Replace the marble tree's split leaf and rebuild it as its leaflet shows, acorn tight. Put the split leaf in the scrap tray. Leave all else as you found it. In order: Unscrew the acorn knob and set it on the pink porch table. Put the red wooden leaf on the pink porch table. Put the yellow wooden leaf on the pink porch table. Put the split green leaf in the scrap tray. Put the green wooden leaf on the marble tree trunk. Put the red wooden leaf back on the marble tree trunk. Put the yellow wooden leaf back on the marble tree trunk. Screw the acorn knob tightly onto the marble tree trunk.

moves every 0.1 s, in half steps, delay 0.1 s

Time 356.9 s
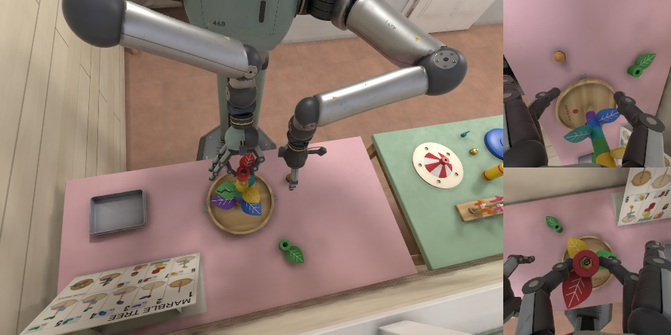C566 R508673322507583444401500489032t500472644i523589640m500523646r477589640e442576352 L548705334506598480495480402083t500551645i523397629m500451646r477398629e609600354

R419520514e434504504 L453452451488550482500
R412538501i500495503e421530497 L450456450489548480500e439462475
R413552487500502500500i500495503e411554494 L449460451489548480500e434464475
R420560477 L445462454490548477500e428456480
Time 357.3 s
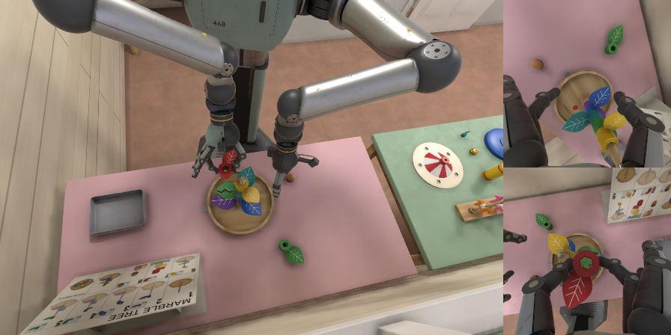C566 R492677324506583444401500489032t500472644i523585642m500523646r477587641e429575353 L539695323509595470456476413083t500551645i523397629m500451646r477398629e597592349

R427566466501502502500 L441466458490548477500e415450483
R436564459 L437468463490546477500e415460486
R444568455 L436474474491544476500
R449570451 L434480488493542475500
